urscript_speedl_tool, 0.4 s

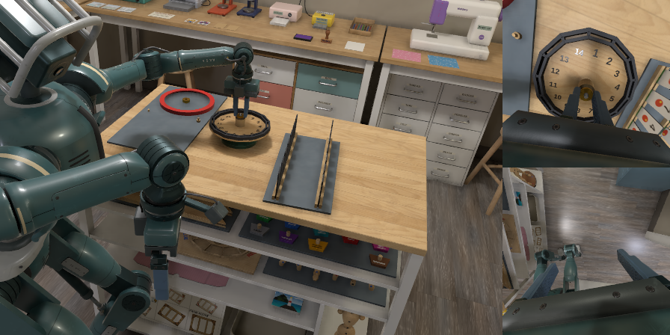R -101 582 564, 0 100 0, 3 0 -100, 110. L 17 730 1432, 2 100 0, 98 -2 -20, 23. Base. Camera 835, 4 55 83, 100 -7 0

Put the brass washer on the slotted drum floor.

speedl(in_tool([0.000, 0.000, 0.000, 0.00, 0.00, 0.00]), a=5) # right
rq_move(0) # right
speedl(in_tool([0.002, -0.002, -0.008, -0.09, -0.05, 0.00]), a=5) # left
rq_move(255) # left
set_base([0.000, 0.000, 0.000])
